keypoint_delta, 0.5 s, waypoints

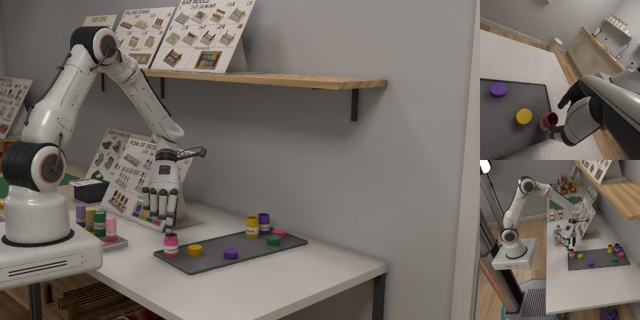R -204 525 1698, 0 100 -3, 0 -3 -100, 30, tips 22 31 177, 22 102 178, 9 62 105, -14 58 94, -30 55 84. Base. Camera 626, 0 19 98, 100 -1 0

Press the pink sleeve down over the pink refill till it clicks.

R501543500500501494500501503i500500500m500500500r500500500l500500500 B500500500
